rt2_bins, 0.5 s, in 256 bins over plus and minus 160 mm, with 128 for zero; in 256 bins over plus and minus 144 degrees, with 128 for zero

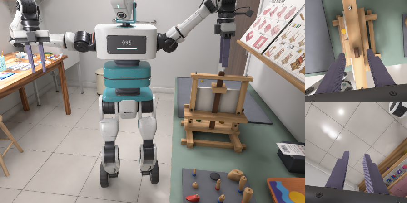R 313 -393 1077, 13 3 -99, -25 97 0, 30. L 420 414 1136, 2 10 -99, 97 -23 0, 46. Base. Camera 1283 -8 1379, -89 12 -44, 12 99 3

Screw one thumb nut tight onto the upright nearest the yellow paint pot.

0 128 128 128 128 128 128 194 128 128 130 128 128 128 163 128 128 128
